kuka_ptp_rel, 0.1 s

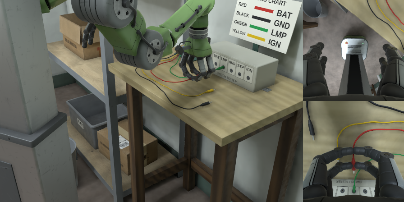R joints 12 -13 41 79 131 133 57, 447 -279 889, 1 0 -100, 47 88 0, 0, tips 18 -6 130, 18 6 130, -18 9 129, -18 -9 129. L joints -29 -37 87 59 126 141 -115, 388 24 988, 0 0 -100, 0 -100 0, 126, tips 18 74 147, 18 -74 147, -18 -74 147, -18 74 147. Torso joints 802. Base. Camera -564 -554 1376, 80 35 -48, 39 -92 -1

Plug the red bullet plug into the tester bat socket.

R: PTP_REL {A1 -1.56, A2 3.40, A3 -0.47, A4 -3.09, A5 -1.92, A6 0.75, A7 1.09}
L: PTP_REL {A1 0.06, A2 0.16, A3 -0.07, A4 -0.13, A5 0.04, A6 -0.03, A7 -0.04}
